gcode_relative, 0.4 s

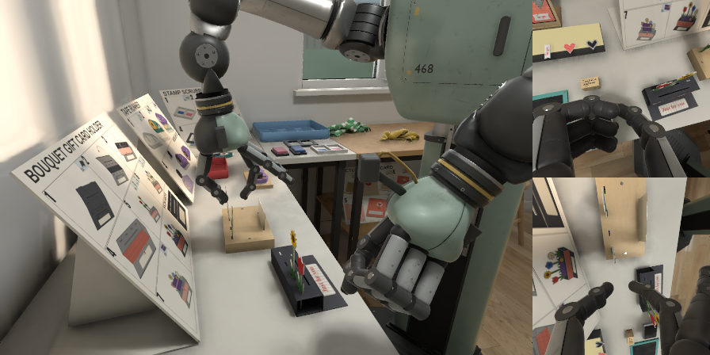R 502 -206 138, -12 7 -99, -85 50 14, 21, tips 0 -20 144, 23 102 129, 0 18 146, -23 102 130. L 526 66 118, 40 -43 -81, -73 -69 0, 0, tips 0 0 145, 23 -11 108, 0 -12 108, -23 -11 108. Base. Camera 788 216 355, -61 -71 -35, -75 66 -1

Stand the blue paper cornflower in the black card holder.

T1 G91 G1 X-34.9 Y-70.6 Z-1.8 A0.0 B-0.2 C-0.2 S20.8
T2 G91 G1 X-0.1 Y-0.3 Z0.1
